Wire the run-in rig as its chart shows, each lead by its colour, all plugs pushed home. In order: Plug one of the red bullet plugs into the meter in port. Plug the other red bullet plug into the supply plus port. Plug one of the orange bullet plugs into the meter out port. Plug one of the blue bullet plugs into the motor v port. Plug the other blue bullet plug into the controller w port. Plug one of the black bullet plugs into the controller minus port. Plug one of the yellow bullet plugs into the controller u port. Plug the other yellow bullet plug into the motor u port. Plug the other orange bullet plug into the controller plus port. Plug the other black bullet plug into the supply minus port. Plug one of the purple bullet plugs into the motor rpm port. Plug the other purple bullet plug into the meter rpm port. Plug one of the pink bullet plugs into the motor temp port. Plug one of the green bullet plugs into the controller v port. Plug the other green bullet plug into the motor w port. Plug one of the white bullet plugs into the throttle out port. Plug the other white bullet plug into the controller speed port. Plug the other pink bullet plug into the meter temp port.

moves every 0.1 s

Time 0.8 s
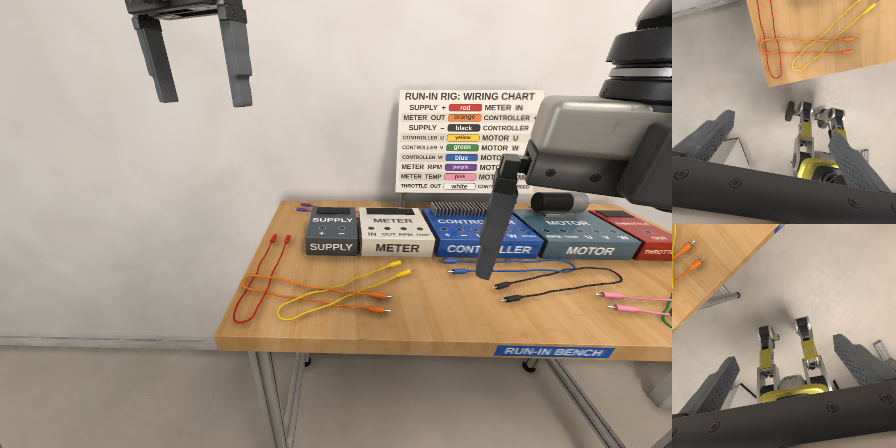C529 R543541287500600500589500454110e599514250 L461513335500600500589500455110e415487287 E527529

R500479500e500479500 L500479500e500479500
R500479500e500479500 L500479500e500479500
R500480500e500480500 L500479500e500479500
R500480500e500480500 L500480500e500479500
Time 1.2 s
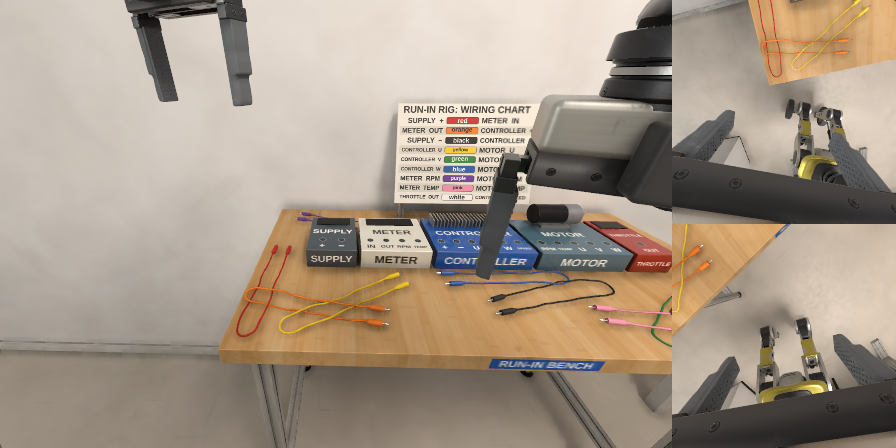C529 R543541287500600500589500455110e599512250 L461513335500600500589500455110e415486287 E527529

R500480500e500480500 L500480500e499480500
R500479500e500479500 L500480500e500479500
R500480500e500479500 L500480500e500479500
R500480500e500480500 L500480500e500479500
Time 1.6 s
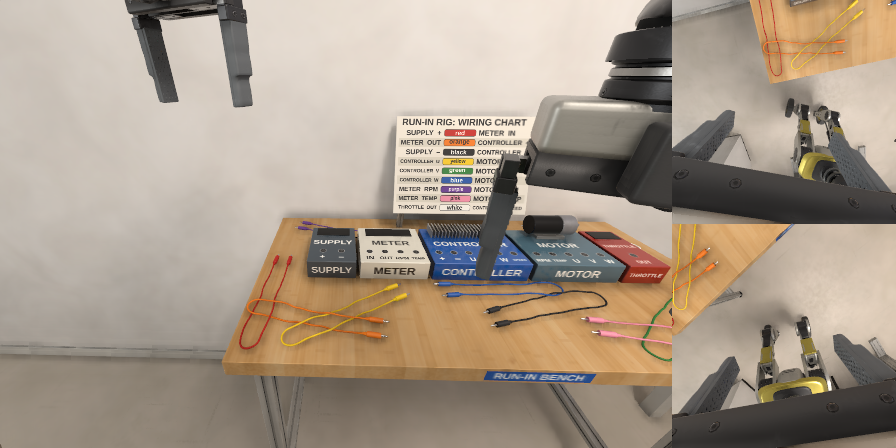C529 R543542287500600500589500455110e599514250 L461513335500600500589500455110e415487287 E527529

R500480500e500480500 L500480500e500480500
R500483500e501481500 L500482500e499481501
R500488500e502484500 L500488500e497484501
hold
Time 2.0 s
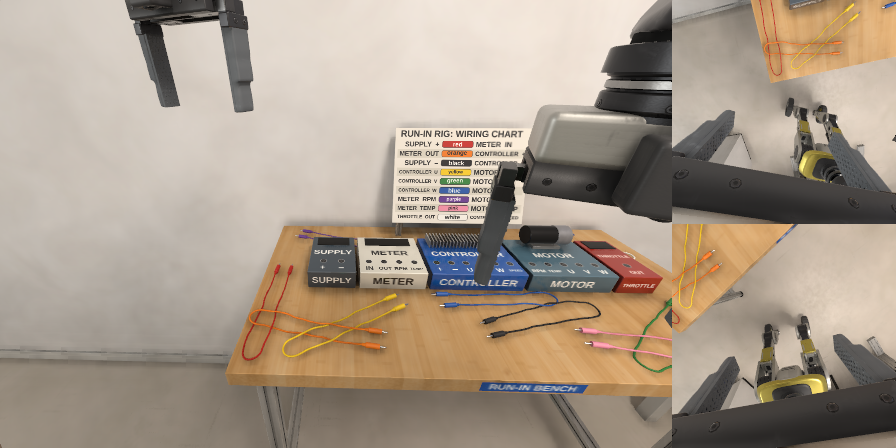C529 R543543287500600500589500455110e599513250 L461514335500600500589500455110e414486287 E527529

hold
hold
hold
hold
L500499500 B500500501
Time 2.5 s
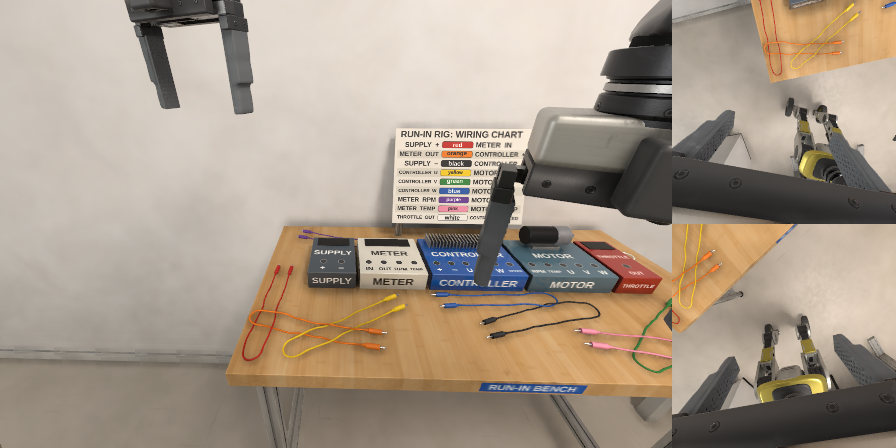C529 R543543287500600500589500455110e599513250 L461515335500600500589500455110e414486287 E527529

B500500508
B500500522
L499500500 B500500538
R498500500 L498500500 B500500552
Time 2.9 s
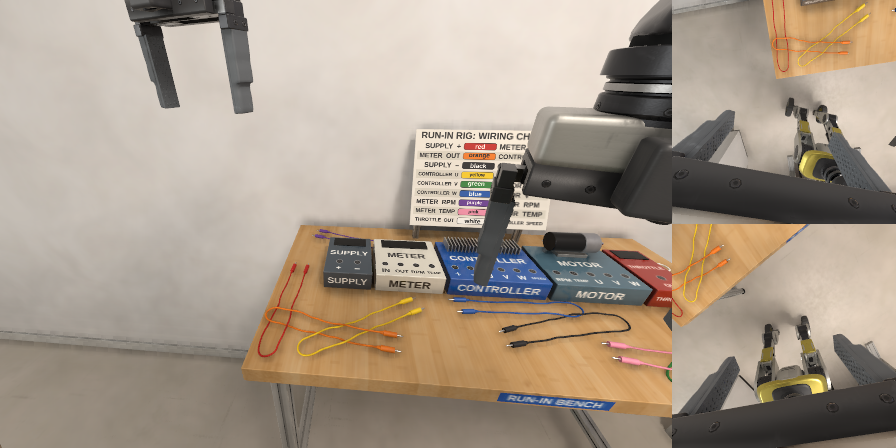C529 R543543287500600500589500455110e599513250 L461515335500600500589500455110e414486287 E527529

L498500500 B500500562
B500500569
B500500571
B500500570
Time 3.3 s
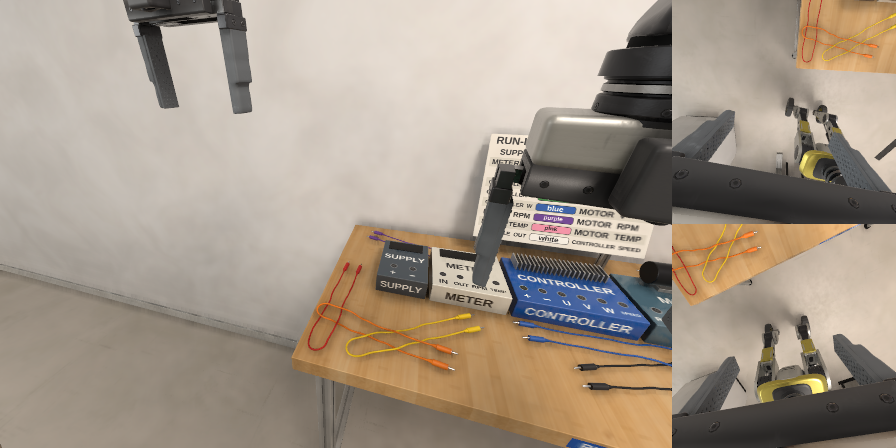C529 R543543287500600500589500455110e600513247 L460515335500600500589500455110e416486289 E527529

R500499501 B500500564
B500500554
R500500500 B500500542
R501500499 B500500527
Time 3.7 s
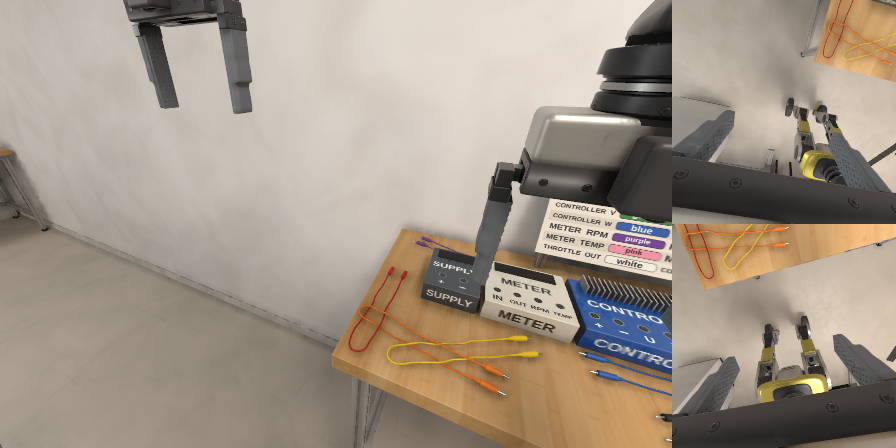C529 R543543287500600500589500455110e599513249 L460515335500600500589500455110e415487288 E527529

B501500511
R502500499 L502500500 B507500502
B518500499
R501501502 B532500500
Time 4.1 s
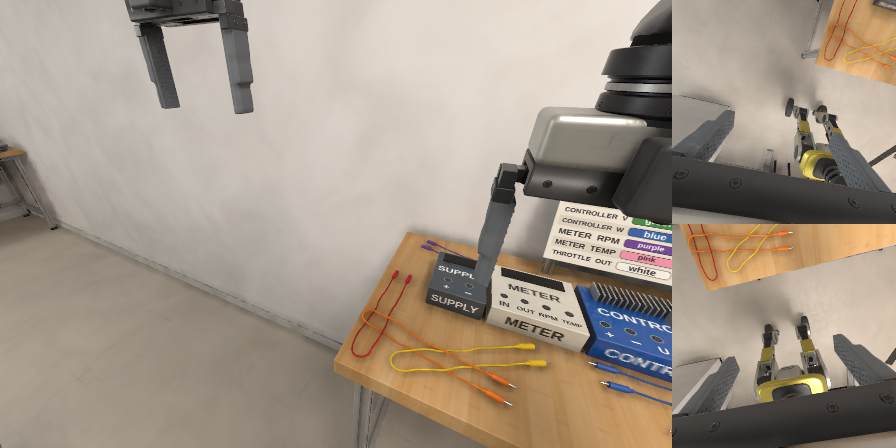C529 R543543287500600501589500455110e600513251 L461514335500600500589500455110e414487288 E527528

B545500500
B554500500
B560500500
B563500501
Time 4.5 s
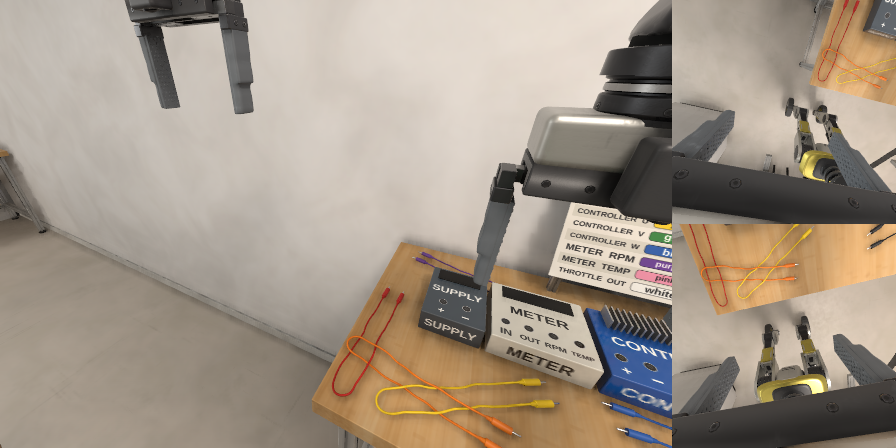C529 R543543287500600500589500455110e598513247 L461515335500600500589500455110e413486284 E527529

B564500501
B560500500
B554500500
B545500500
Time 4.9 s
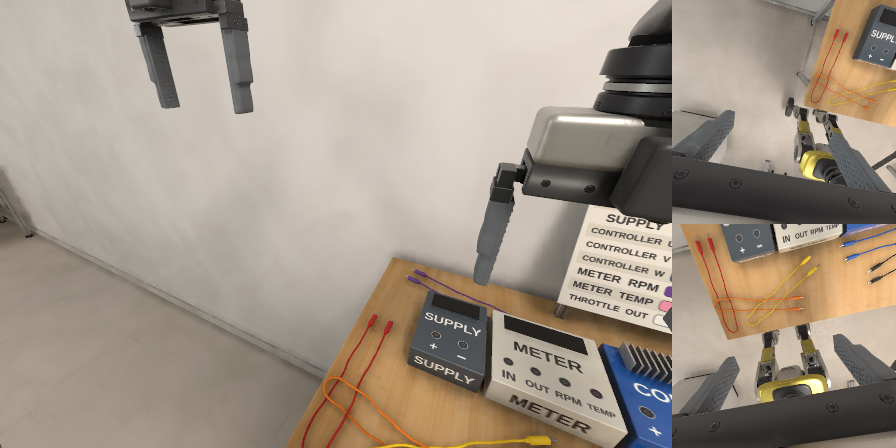C529 R543543287500600500589500455110e598513247 L461515335500600500589500455110e413486285 E527529

B533500500
B520500500
B508500502
B501500510
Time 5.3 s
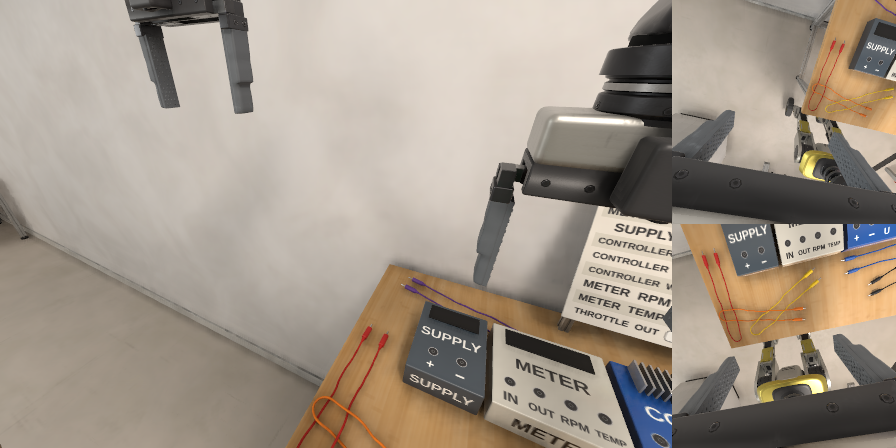C529 R543543287500600500589500455110e599513250 L461515335500600500589500455110e414486287 E527529

B499500524
L498500500 B499500541
R499500501 B500500555
B501500564
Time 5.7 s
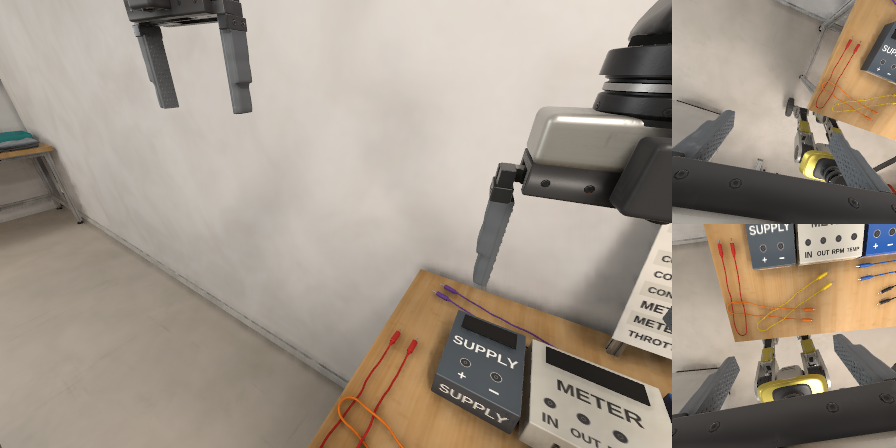C529 R543543287500600500589500455110e599513250 L460515335500600500589500455110e414486287 E527529

R499500500 L499500499 B501500569
B500500569
B500500565
B500500557
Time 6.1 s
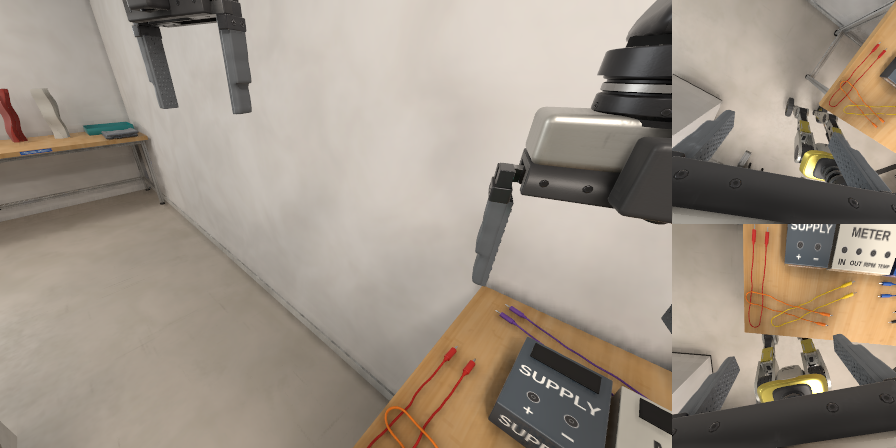C529 R543543287500600500589500455110e600513248 L460515335500600500589500455110e415487289 E527529

B500500545
B500500530
L501499500 B500500513
R501500499 L502499500
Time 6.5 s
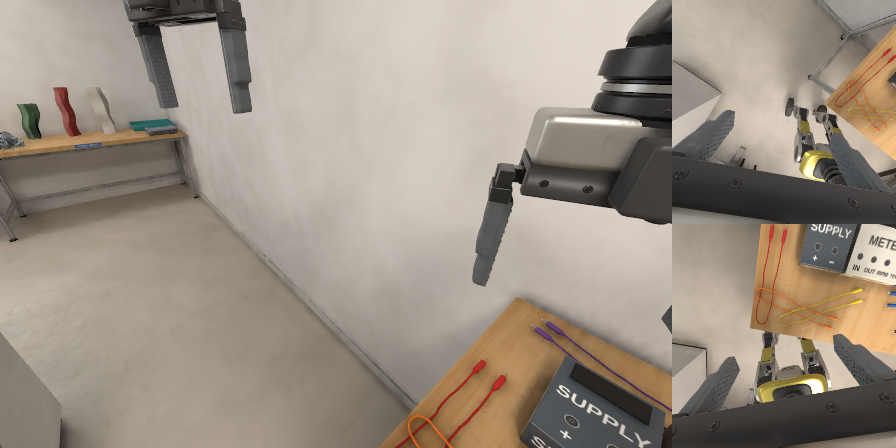C529 R543543287500600500589500455110e599513250 L460515335500600500589500455110e414487287 E527529

hold
hold
hold
hold
hold
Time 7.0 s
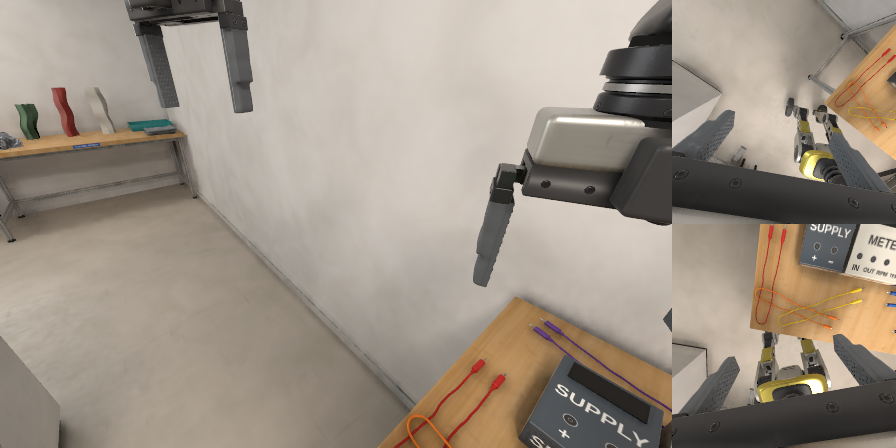C529 R543543287500600500589500455110e599513250 L461515335500600500589500455110e414486287 E527529

R499501499499502502500
R496501497499503504500
R494501495499505507500e505499494
R492501494497507509500e507498491
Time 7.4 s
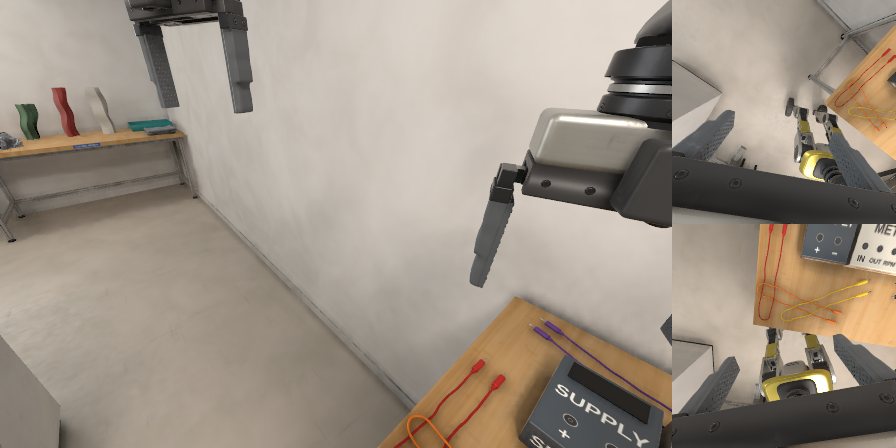C529 R541544286494600499587505451110e601514249 L461515335500600500589500455110e414486287 E527529

R489501492496510511500e508499490
R487500491495512514500e510502489
R485498490494514516500e512501486
R483496490492517519500e513501483
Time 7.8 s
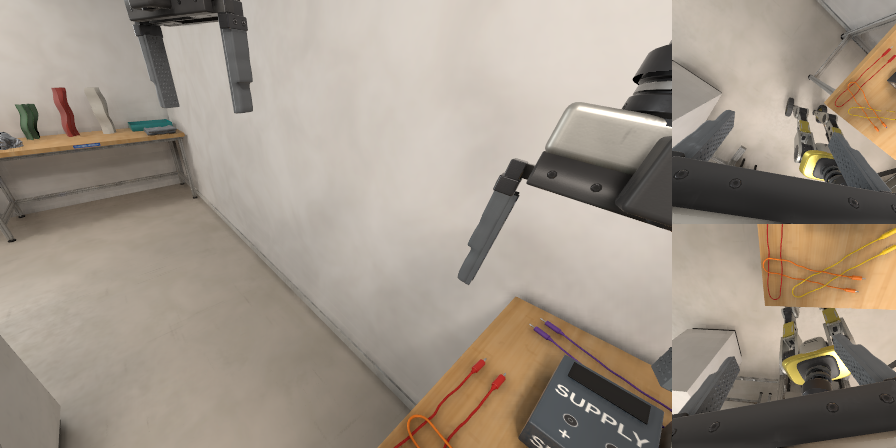C529 R536544282474596495575517436110e605514244 L461515335500600500589500455110e414486287 E527529

R481492489490520521500e513502482
R480487490487522523500e514503480
R480482491485524525500e514503478
R481476494482527527500e515505476
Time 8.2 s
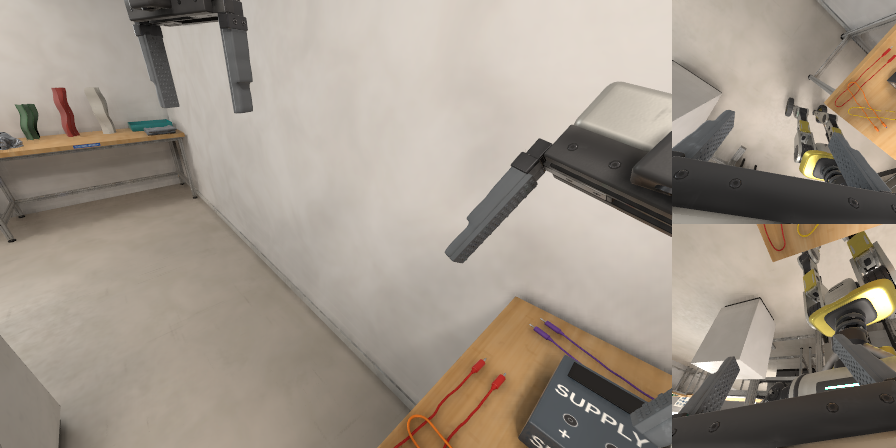C529 R527538278442581493543523413110e610514235 L461515335500600500589500455110e414486287 E527529

R483471498479529529500e515507474
R488465503476530531500e514506472
R494461509473532533500e514508470
R503457515470533535500e513510469
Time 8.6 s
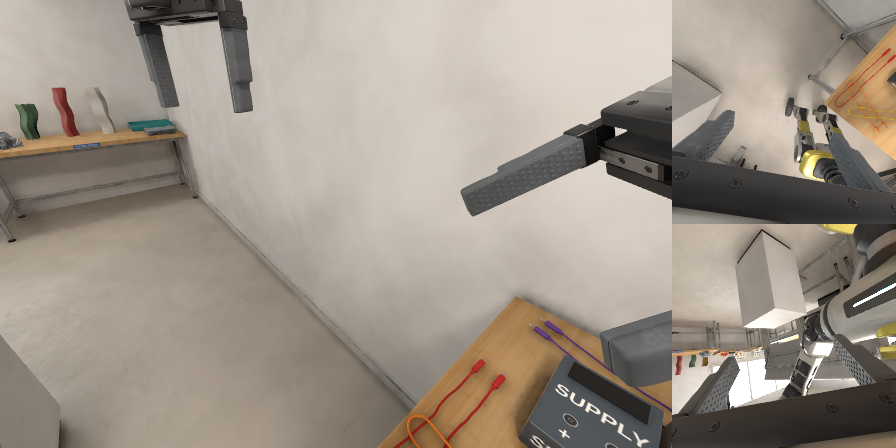C529 R522526278414551502499503400110e616517223 L461514335500600500589500455110e414486287 E527529

R513457521467533538500e512511467
R525458527464533540500e511512465
R538463531462533543500e508512465
R551472533461532545500e507515464
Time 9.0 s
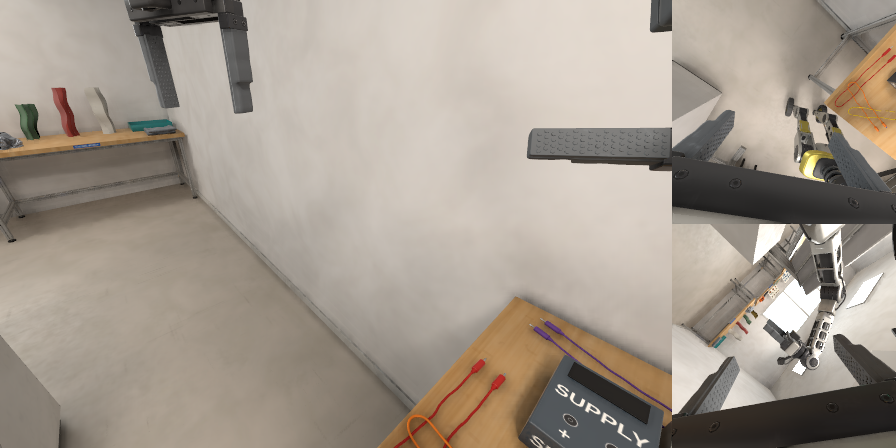C529 R532506290408501540469436430110e621522209 L461515335500600500589500455110e414486287 E527529

R563484533460531548500e505517464
R573497530459530550500
R579512525460530551500
R581526518463530551500
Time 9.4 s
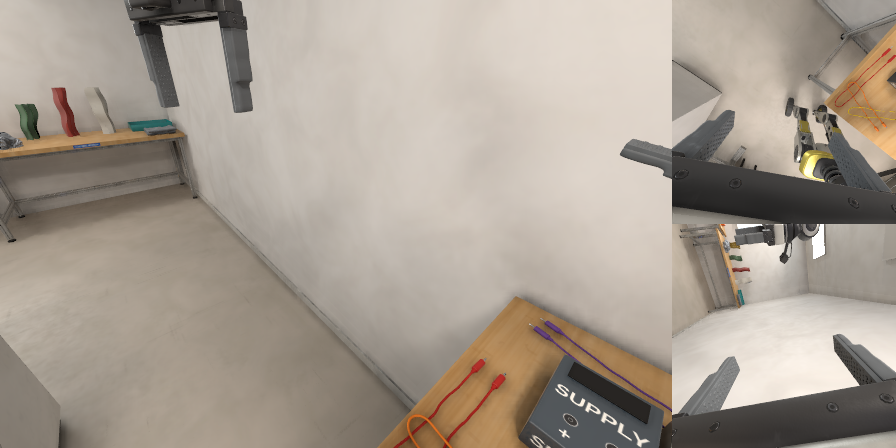C529 R558503301439482577506402481110e622528193 L461514335500600500589500455110e414486287 E527529

R582539509467530548500
R581548500470531542500
R577553492472531534500
R571555483474530526500
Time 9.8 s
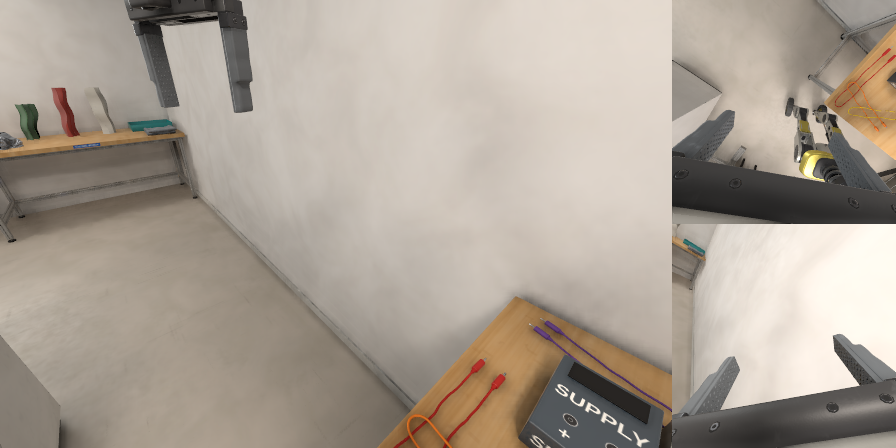C529 R596524303494504600571430507110e620536180 L461514335500600500589500455110e414486287 E527529

R565555475475528521500
R557555467475526518500
R548555460475524516500
R537553455475521515500
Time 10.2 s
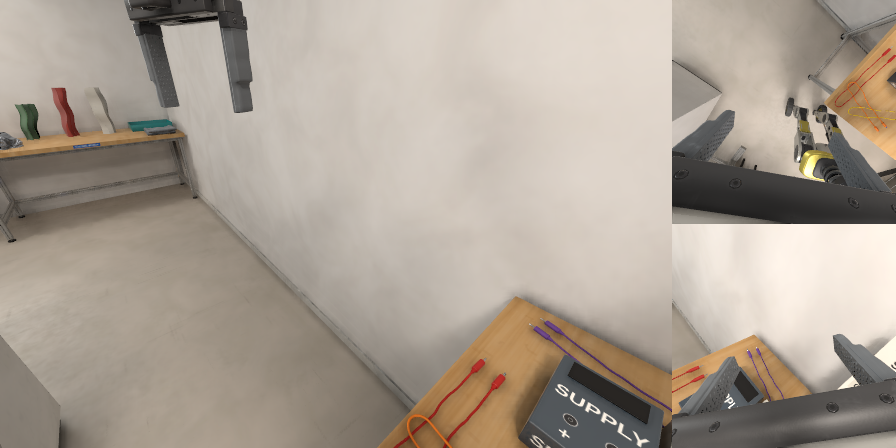C529 R621548289525542587589455496110e617542172 L461514335500600500589500455110e414486287 E527529

R527550451475518515500
R519545450476516515500
R511540450478514515500
R504535451479511514500
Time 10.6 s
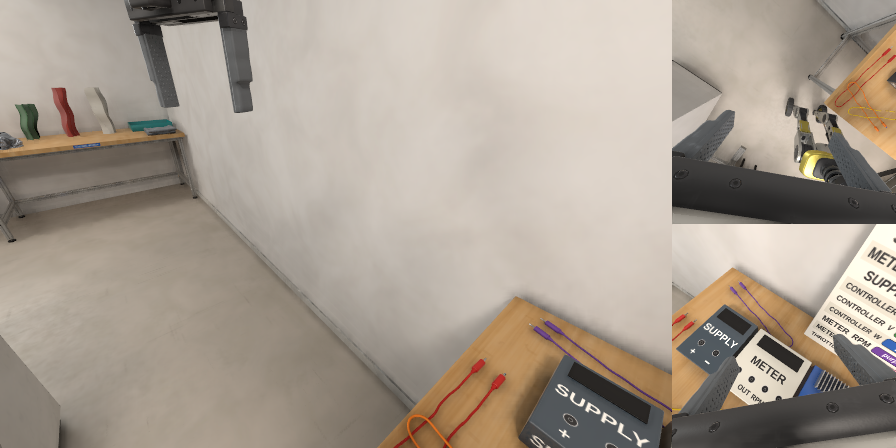C529 R629568267529575560596475486110e613546165 L461514335500600500589500455110e414486287 E527529

R500529453481509513500
R497524456483509512500
R494519461485508512500
R493514465487507511500
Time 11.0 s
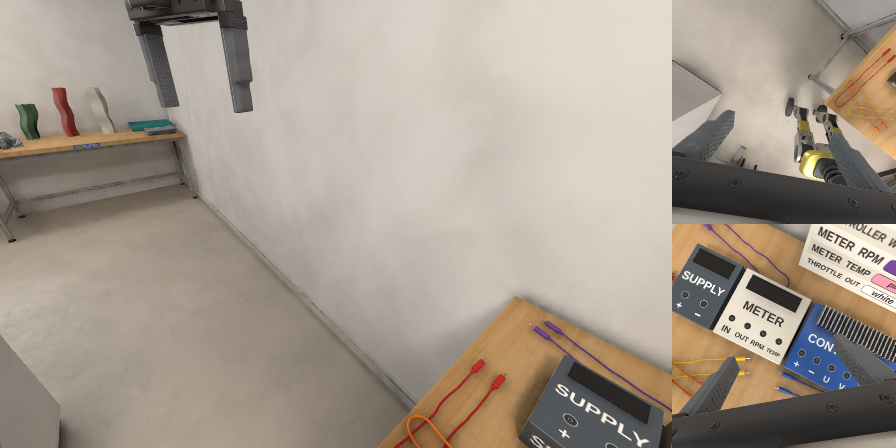C529 R628578250520590538597488478110e609548159 L461514335500600500589500455110e414486287 E527529

R493510470489506509500e495506494
R493507475491505508500
R494505480493504507500
R496504485495503505500
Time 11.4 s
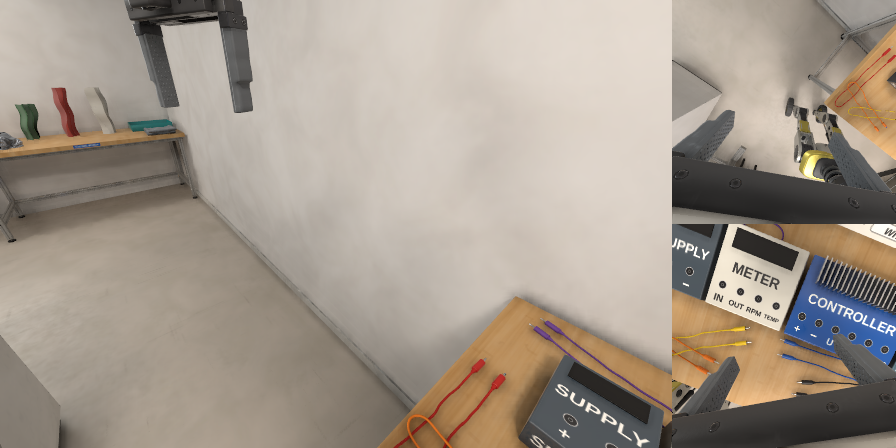C529 R624582237509597522596498471110e607550157 L461514335500600500589500455110e414486287 E527529

R497503491497502503500
R498501496498501501500
hold
R500500500
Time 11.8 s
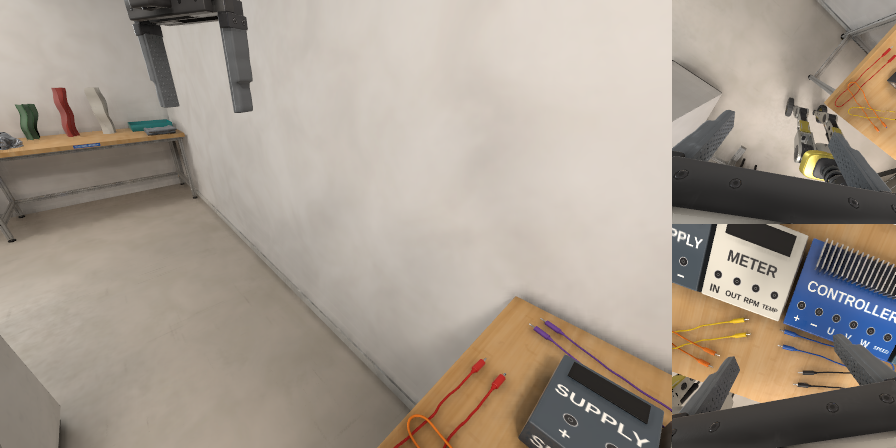C529 R623583234506598519595500469110e607550156 L461514335500600500589500455110e414486287 E527529

hold
hold
L497508499501501500500
L493519499501501499500
L487531498502502498500
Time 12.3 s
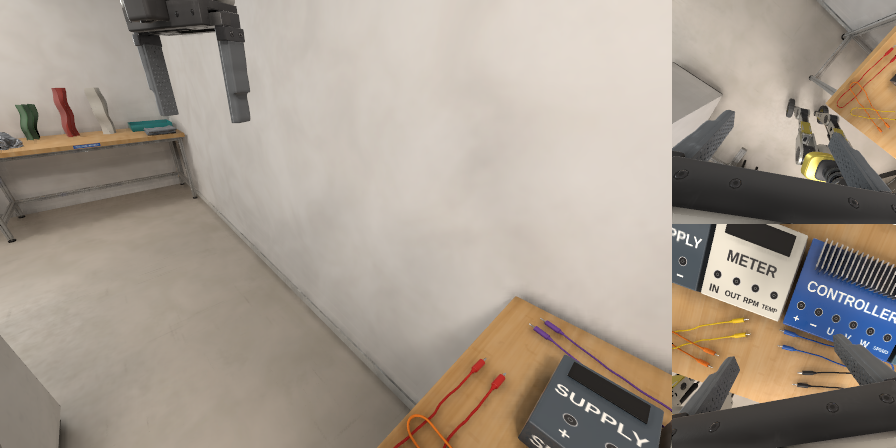C529 R623583234506598519595500469110e607550156 L459518335500600501589500454110e411488287 E527529

L483539498503502498500
L480545497504503498500
L479547497504503498500
L479548497503503498500
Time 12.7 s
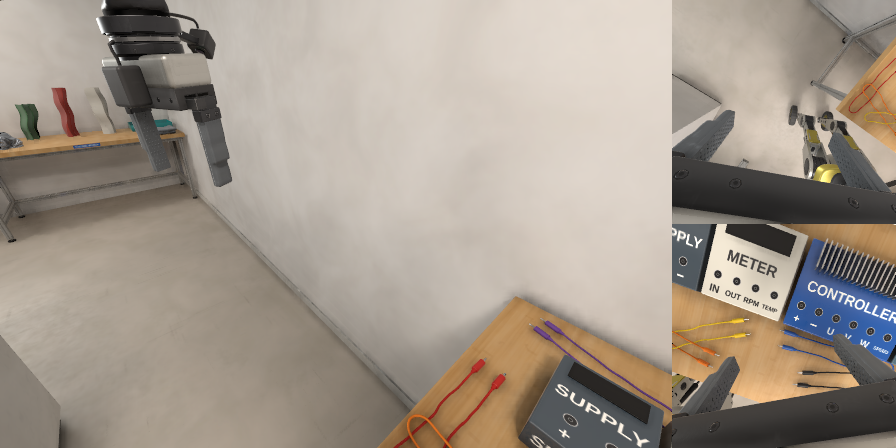C529 R623583234506598519595500469110e607550156 L451537334504600506587500451110e396502286 E527529

L480547498503503499500
L484540498503502499500
L487532498502502499500
L487529497501502499500
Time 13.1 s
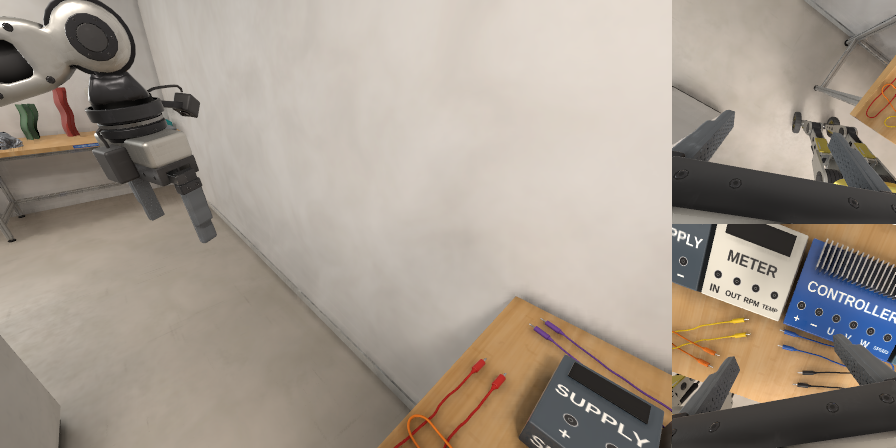C529 R623583234506598519595500469110e607550156 L444554333506599510585500448110e386524287 E527529

L490525498501502499500
Re500500501 L493520499e505559514
L493517499501501500500e501531499
L492517498e497519492
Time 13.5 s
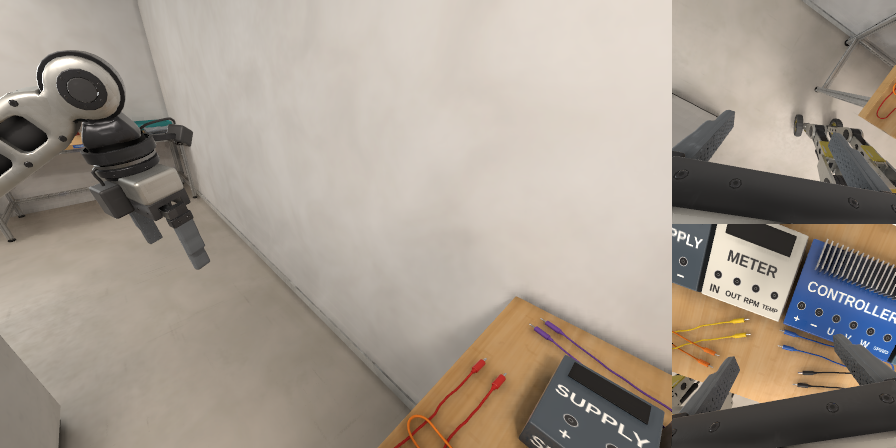C529 R623583234506598519595500469110e607550156 L441563333508599512584499446110e386548291 E527529

L492516499501501500500e498518492
L493515500e498519492
L490521499502501499500e498525486
L487532497503502498500e498535478
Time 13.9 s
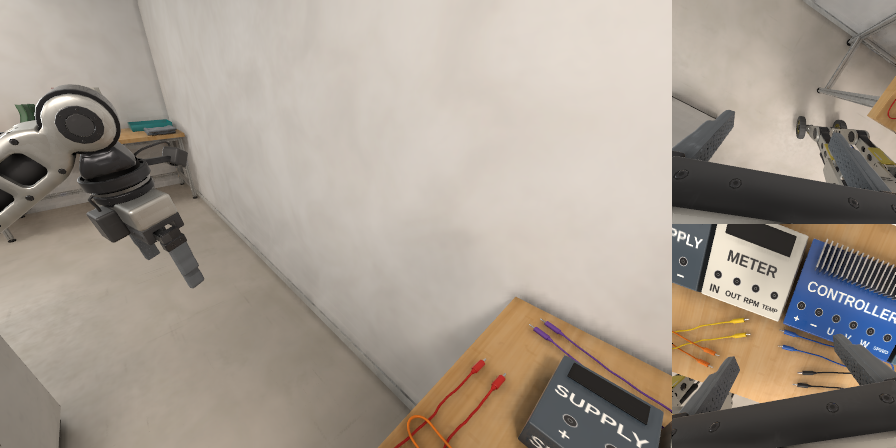C529 R623584234506598519595500469110e607550156 L437572332509599514583500444110e385558287 E527529

L485535497e497532474
L488527498502501499500e497519477
L493515499e497508484
L498506499500501500500
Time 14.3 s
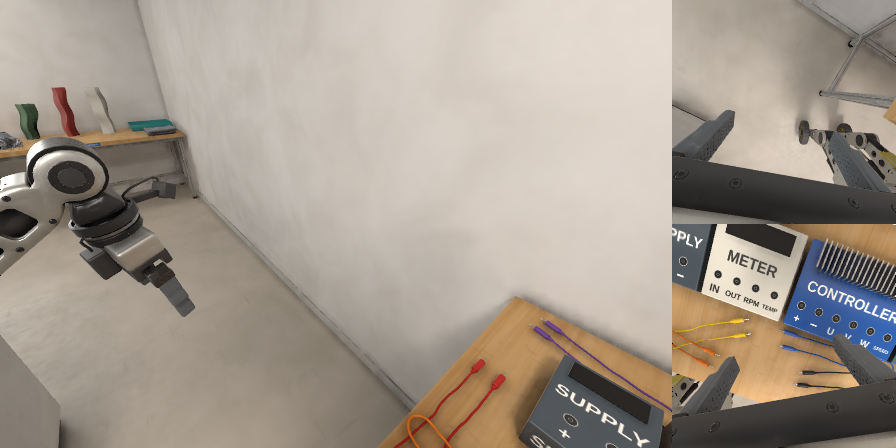C529 R623583234506598519595500469110e607550156 L432583331512598516582500443110e384567277 E527529

hold
hold
L500500500
E493503
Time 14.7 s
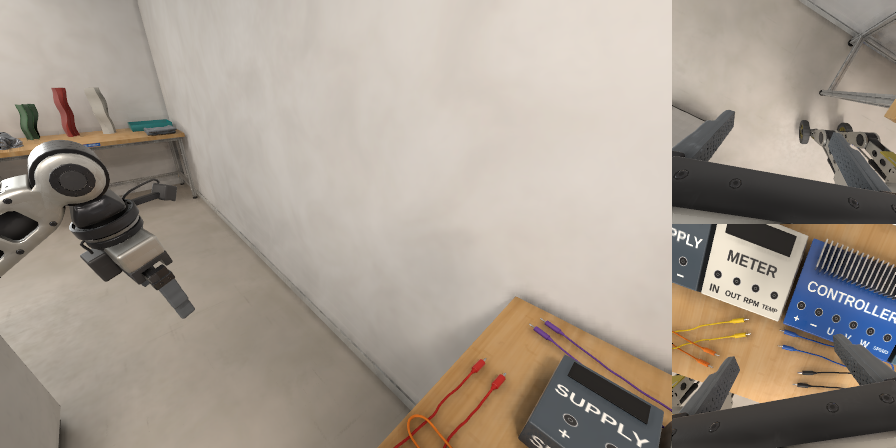C529 R623583234506598519595500469110e607550156 L432583331512598516582500442110e384567277 E527529

E473510
E443521
E409534
E380545
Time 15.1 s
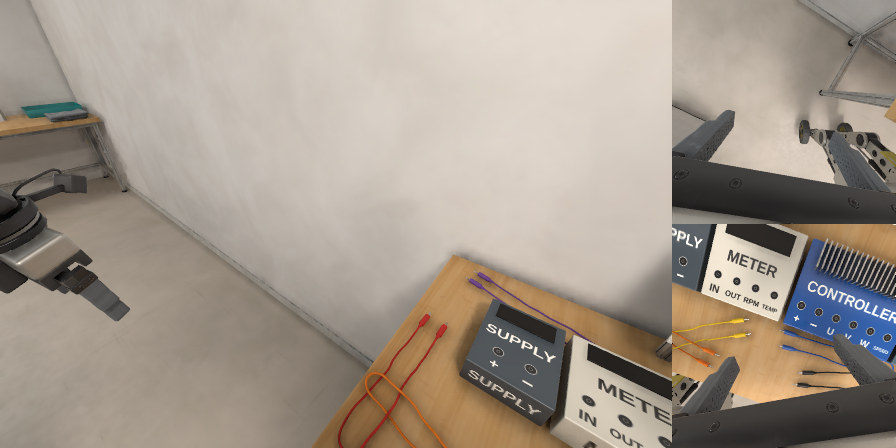C534 R617581266501598520600500494110e621548186 L407581311507598518594500465110e375565247 E512534

E360552
E351555
E354554
E368549
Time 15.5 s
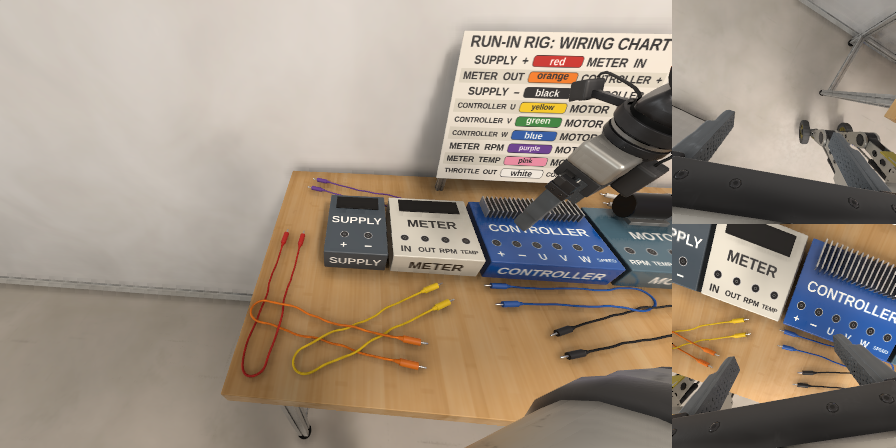C548 R571575329490598517584500554110e621542266 L375575243495598519597500526110e386559172 E476547

E393540
E426528
hold
hold
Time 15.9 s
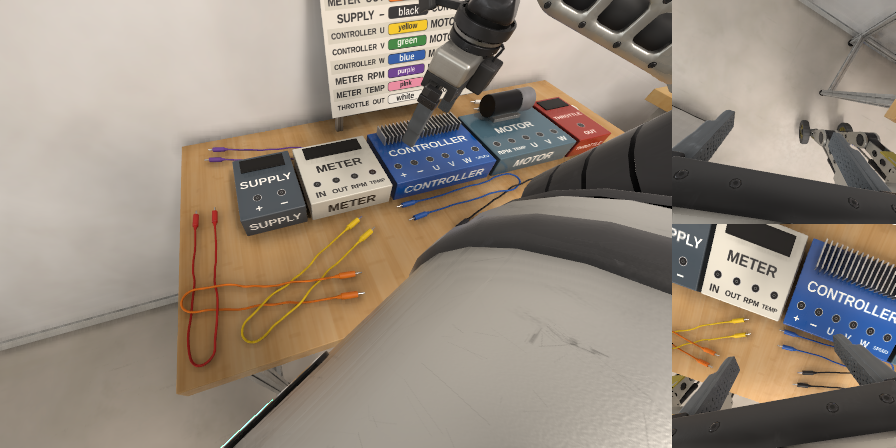C554 R536573347485598513564500577110e603539304 L376573205489598517583500555110e409557140 E458554

hold
hold
hold
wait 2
R496501499499497499460
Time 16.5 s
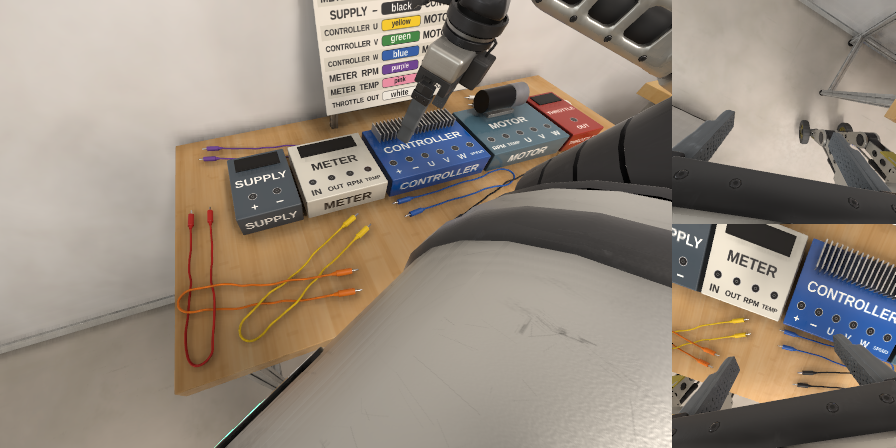C555 R534573348485598513562500578110e602539305 L376573203489598517583500556110e410557139 E457554

R491503497498493498460
R485505495498489497460
R480506494497485496460
R477507493497483495460
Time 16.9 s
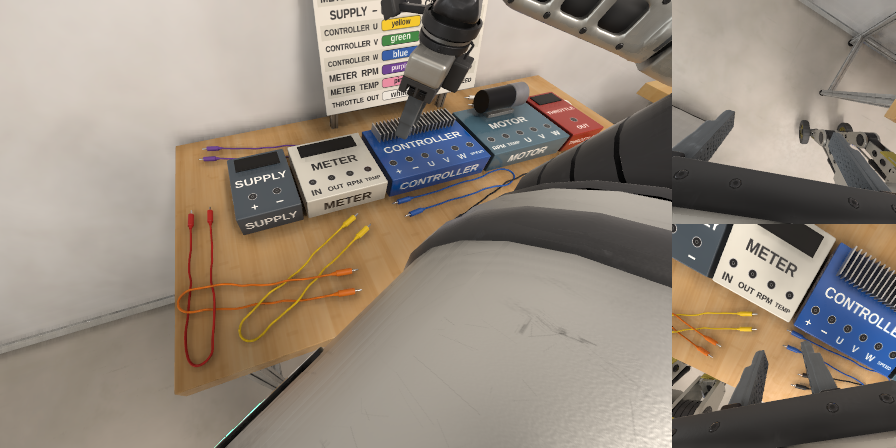C555 R527575346488599506547500588029e598536311 L376573203489598517583500556110e410557139 E457554

R477507493497483494484
R477507493498483494500
R477506493498482495500
R476506493498482495500
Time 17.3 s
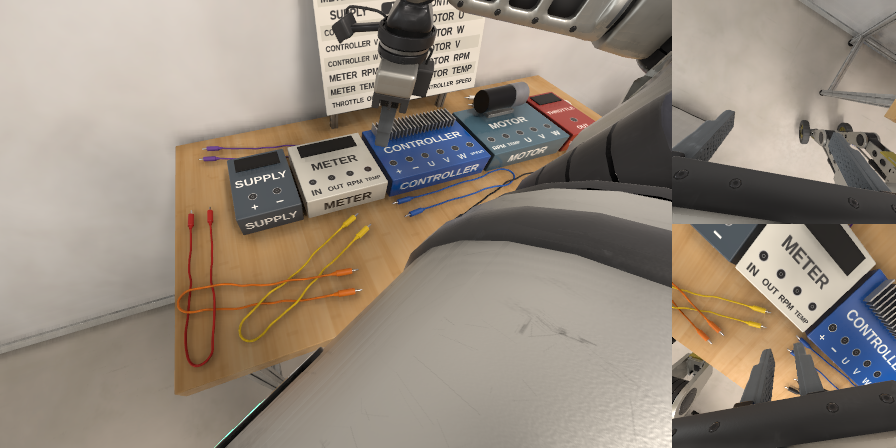C555 R517578343496600501522500597024e590531321 L376573203489598517583500556110e410557139 E457554

R476506493499482494500
R476506494500483494500
R476505494500483494500e469488520
R475504494500482494500e467487519
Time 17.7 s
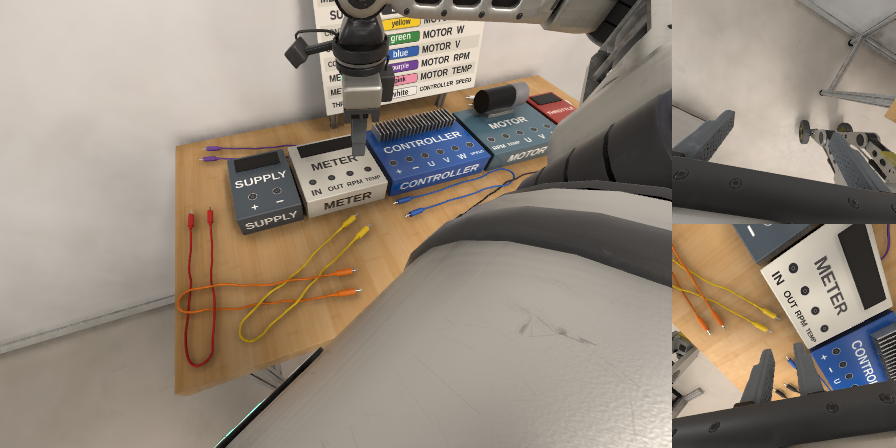C555 R507580340505600500496500600024e577527331 L376573203489598516583500556110e410557139 E457554

R474503494501482494500e465487517
R474504494501483494500e464491516
R474503494501483494500e463493514
R473503494502482494500e462493512
